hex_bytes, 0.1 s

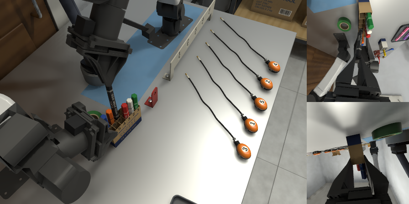R -117 508 277, 57 38 73, -79 -1 62, 34. L -103 390 334, -36 78 -51, 67 -16 -73, 12. Camera 571, -2 82 58, 100 2 0

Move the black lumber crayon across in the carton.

8008008008008008008F480E8288358538287C3E3E
